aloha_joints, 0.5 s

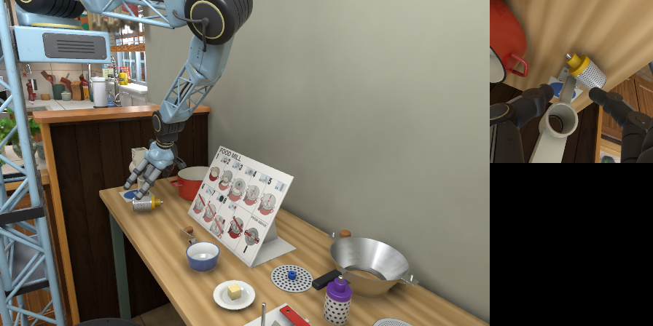R joints 58 93 31 133 -145 25 -109, 345 77 152, 0 48 -88, -90 -39 -21, 49, tips 0 -37 176, 30 125 157, 0 35 178, -30 124 157. Torso joints 957. Camera -10 -1066 592, 52 80 -30, 84 -54 3
[1.011, 1.621, 0.541, 2.319, -2.527, 0.437, -1.894, 0.32, 0.000, -0.037, 0.176, 0.030, 0.125, 0.157, 0.000, 0.035, 0.178, -0.030, 0.124, 0.157, 0.957]

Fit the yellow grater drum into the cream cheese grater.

[0.675, 1.494, 0.497, 2.252, -2.340, 0.328, -2.013, 0.36, 0.000, -0.040, 0.176, 0.030, 0.125, 0.157, 0.000, 0.039, 0.178, -0.030, 0.125, 0.157, 0.954]
